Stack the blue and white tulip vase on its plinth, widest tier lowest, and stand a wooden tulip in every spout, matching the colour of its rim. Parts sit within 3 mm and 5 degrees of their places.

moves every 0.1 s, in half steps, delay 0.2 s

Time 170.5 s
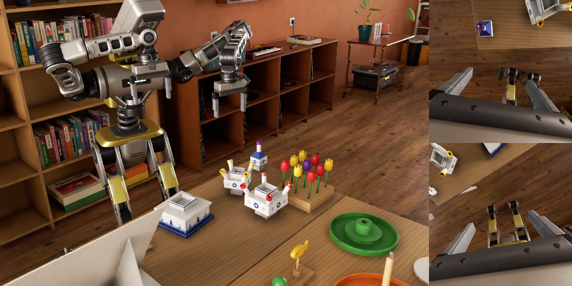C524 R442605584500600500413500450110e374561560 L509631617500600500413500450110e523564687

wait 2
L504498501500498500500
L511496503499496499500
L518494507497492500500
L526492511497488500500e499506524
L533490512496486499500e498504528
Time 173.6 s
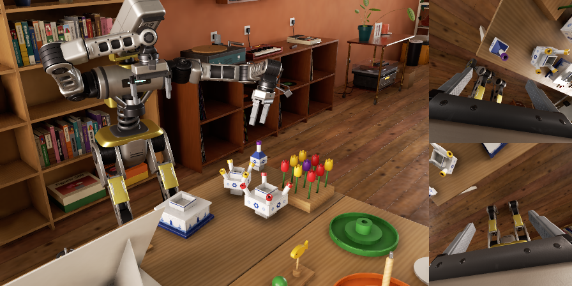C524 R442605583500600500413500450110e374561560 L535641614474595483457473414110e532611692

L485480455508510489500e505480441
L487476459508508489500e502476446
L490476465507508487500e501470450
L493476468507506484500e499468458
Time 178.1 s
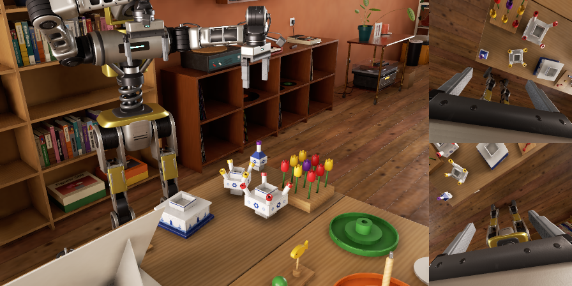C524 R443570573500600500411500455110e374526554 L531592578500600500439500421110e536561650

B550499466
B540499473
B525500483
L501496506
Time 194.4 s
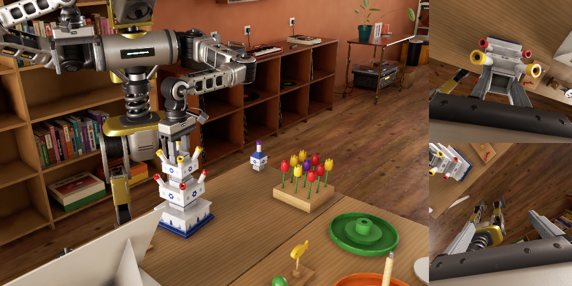C524 R394570553500600500406500466110e326539544 L469632521500600500440500420042e519577573

hold
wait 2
L500476500
L502450504
L513430516502508501500e517462507
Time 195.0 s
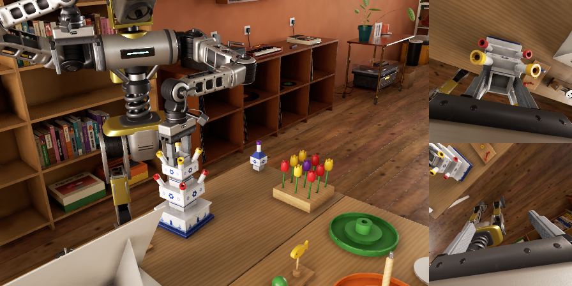C524 R394570553500600500406500466110e326539544 L469633521500600500440501420056e519577573

L525430534506518502500e529462517
L544458559509526504500e551482539
L558494578511530505500e561498553
L565520585512530503500
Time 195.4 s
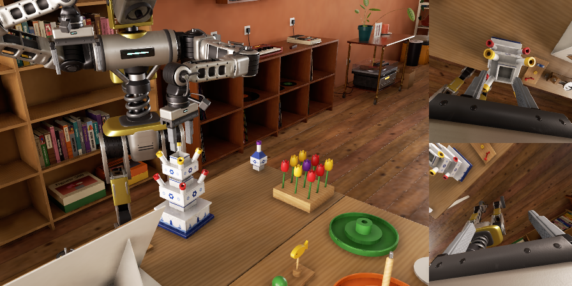C524 R394570553500600500406500466110e326539544 L472620524500600502435501424056e522571575

L564528584512530503500
L564532584512530503500
L564534584512530503497
L563536582512532503500
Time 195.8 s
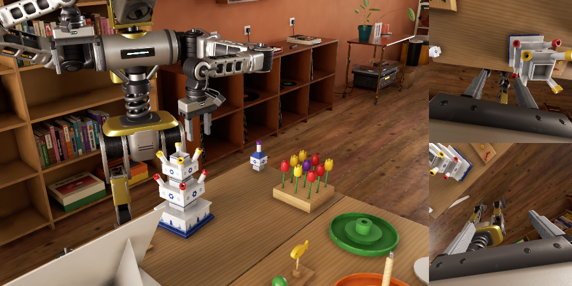C524 R394570553500600500406500466110e326539544 L484622541498599510420504440056e535572588

L563534582512532503497
L563534582512530503500
L565534583512530503496
L565534583512530503500
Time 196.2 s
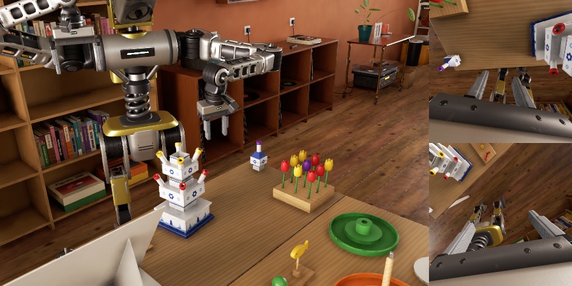C524 R394570553500600500406500466110e326539545 L498629559499598518408506461050e545575604

L563534582512530503497
L563534582512532503500
L563534582512532503496
L563534582512532503500
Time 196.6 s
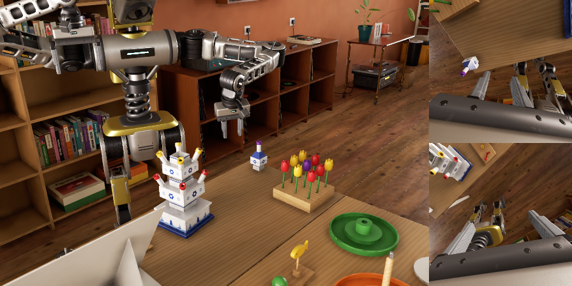C524 R394570553500600500406500466110e326539544 L512637577501596527402506482043e550576622

L565534583512530503497
L566534581511530502500
L563532579511530502500
L553526565509526504500
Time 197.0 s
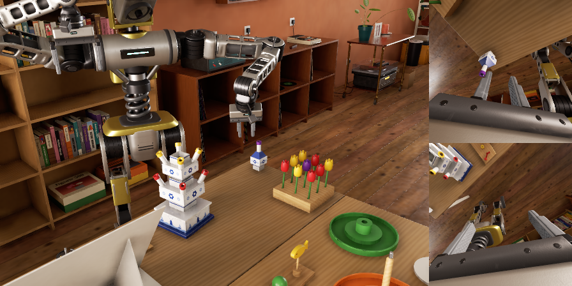C524 R394570553500600500406500466110e326539544 L525644594505594534400503506036e551574639

L539520549508520503500
L522512527
hold
hold
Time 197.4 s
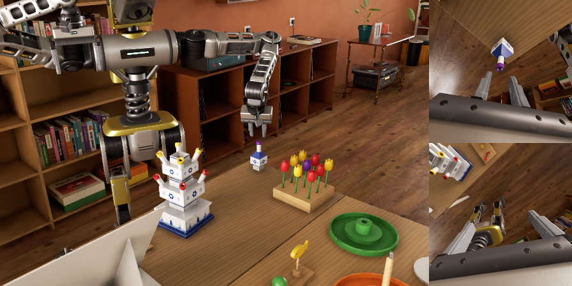C524 R394570553500600500406500466110e326539544 L536649607509592539403500523036e549571651

hold
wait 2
L498500499
hold
hold
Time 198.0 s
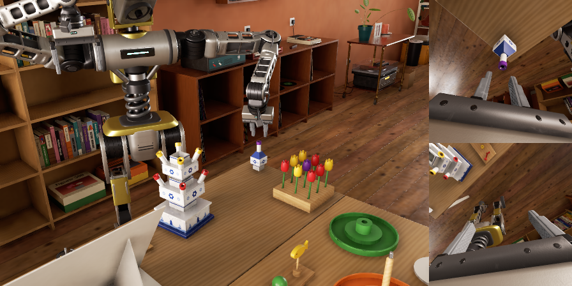C524 R394570553500600500406500466110e326539544 L537650610510591539403500525036e549570651

hold
L498514499500502500500
L498530499
L498542499
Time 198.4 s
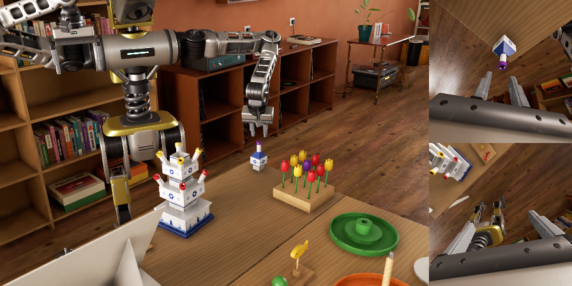C524 R394570553500600500406500466110e326539544 L537650609510591539403500525036e549570651

L501542498
L501536498
L500526500
L500514500
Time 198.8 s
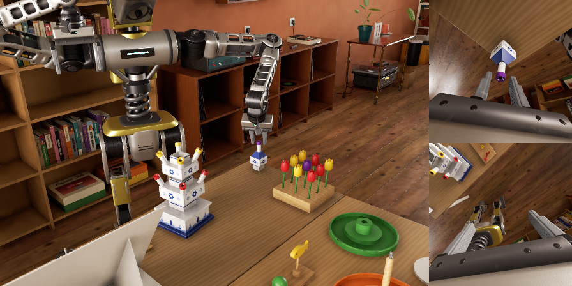C524 R394570553500600500406500466110e326539544 L537659609511591539403500526036e550573648

hold
L500500500
L500500500500500500464
L500500500
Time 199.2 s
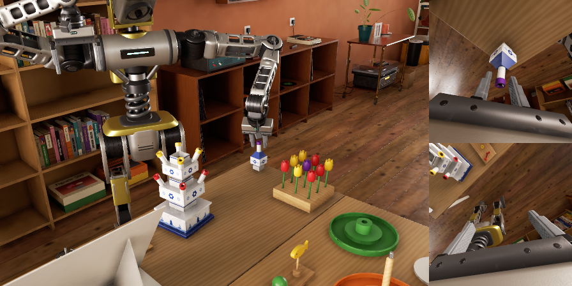C524 R394570553500600500406500466110e326539544 L537662609511591539403500526036e550574647

hold
hold
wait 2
L497480498
L491458489500498500500
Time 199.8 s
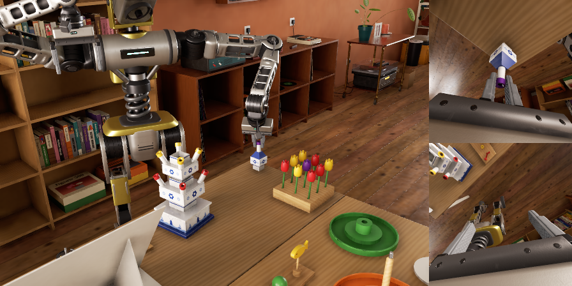C524 R394570553500600500406500466110e326539544 L537662609511591539403500526018e550574647

L475442469
L459436446500498500500e507498461
L448434434500498500500
L445434428500496500500
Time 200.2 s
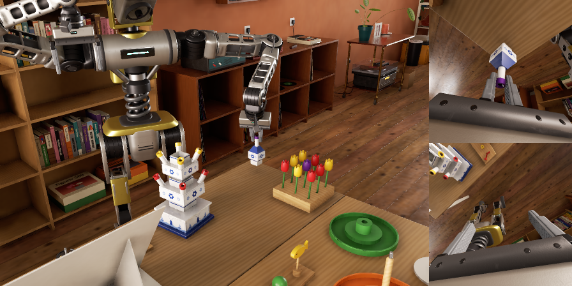C524 R394570553500600500406500466110e326539544 L533653605510591539403500525018e550573647

L442438429500496500500
L443440427500496500500
L443442427
L443442427500496500500e487488409
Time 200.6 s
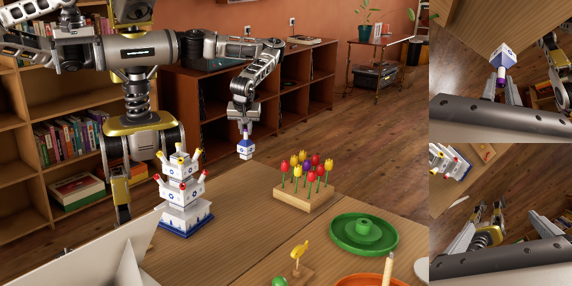C524 R394570553500600500406500466110e326539544 L522639590509591539403500523018e551574632

L441440426500496500500e482466406
L441440426500496500500e475448405
L443440427e468438413
L444442426499496502500e458434416
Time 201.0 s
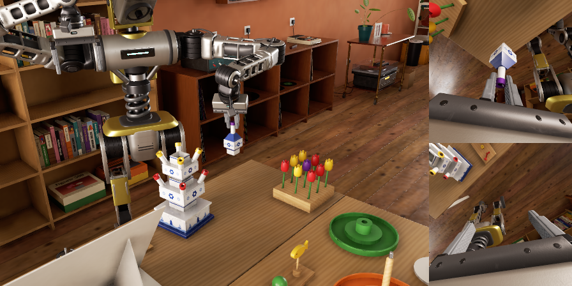C524 R394570553500600500406500466110e326539544 L509626574508591540402500520018e548572612

L444442426e452432424
L443440427500496500500e444440426
L441440426e438444431
L443442427500496500500e433448438
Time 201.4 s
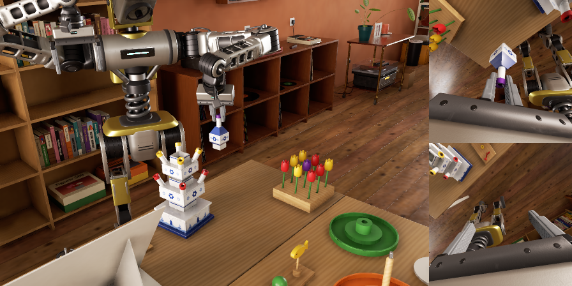C524 R394570553500600500406500466110e326539544 L499615560507591540402500518018e540558594

L443442427e427448443
L443442427497496501500e422454447
L441446423e413466446
L441456423500498500500e404472449
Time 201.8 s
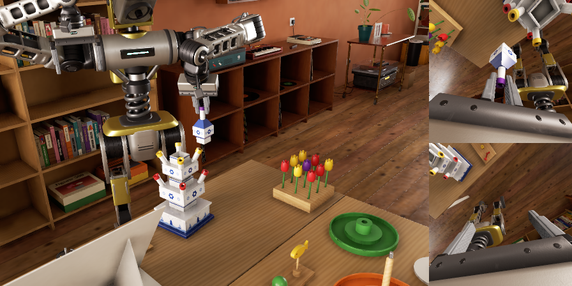C524 R394570553500600500406500466110e326539544 L485601543506591541401500515018e525547580

L441480423500496500500e401492450
L447504432e411516454
L467528456e444526469
L487538479500498500500
